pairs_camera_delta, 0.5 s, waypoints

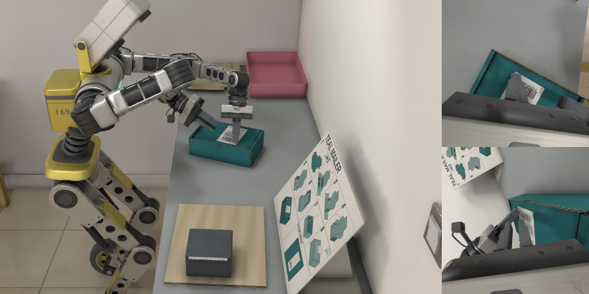R -27 -78 1768, 83 56 -3, -43 67 61, 14. L 54 -30 1767, -5 99 13, -99 -6 9, 0. Base. Camera 1001, 0 -85 -53

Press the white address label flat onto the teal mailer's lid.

R: position x=-25 y=-24 z=-4 rotation rx=+0.0 ry=+0.1 rz=+0.1 | L: position x=-4 y=-26 z=+0 grip=+26 | base forward=+0 left=+0 turn_left=+0.0
